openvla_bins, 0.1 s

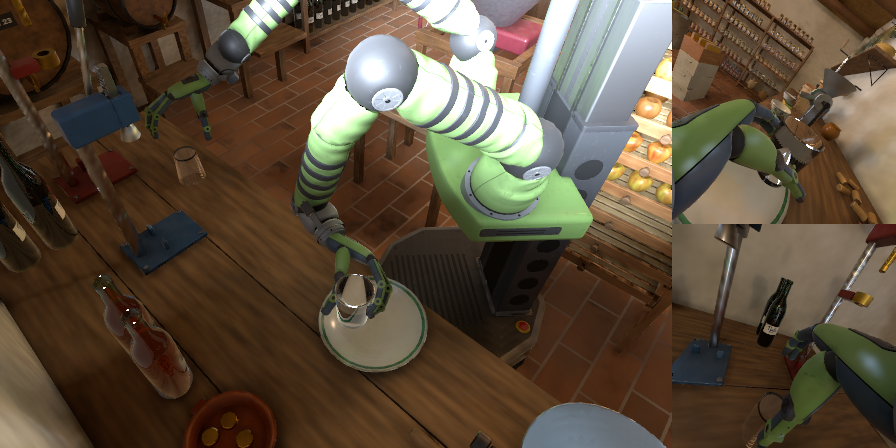R -385 -225 1106, -25 84 49, -86 4 -52, 113, tips 15 -23 142, 23 104 144, 6 105 144. L 25 157 822, -9 92 -38, -98 -2 20, 69, tips 15 2 145, 23 -83 144, 5 -80 144. Camera 810, -1 -67 -74

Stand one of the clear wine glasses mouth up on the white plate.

126 130 132 133 126 129 245 128 128 128 128 128 128 128 128 128 130 135 132 128 128 128 117 128 128 128 128 128 128 128 128 128
